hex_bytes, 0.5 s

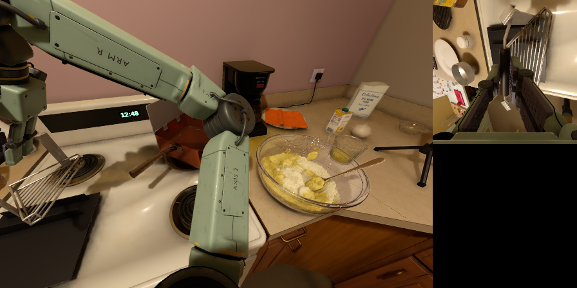R -381 176 208, -50 86 -9, 85 50 15, 13. Base. Camera 1359, 0 62 78, 100 0 0

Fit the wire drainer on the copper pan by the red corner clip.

AF7B765EF81BA3FBE1FFD800800800
